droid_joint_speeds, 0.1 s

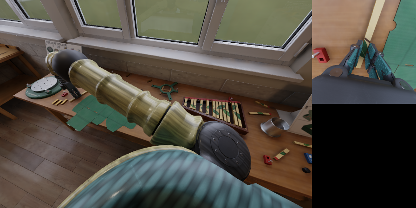R joints 103 -13 -10 41 15 -63 86, 1013 -69 759, -1 0 -100, -99 -13 1, 19. Torso joints 550. Base. Head -46 49. Camera 105 -56 1395, 46 -47 -76, -72 -70 0

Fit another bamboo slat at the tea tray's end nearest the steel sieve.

[0.01, -0.02, -0.01, 0.03, -0.01, 0.04, 0.01, 0.91, 0.000, 0.000, 0.000, 0.00, 0.00, 0.00]
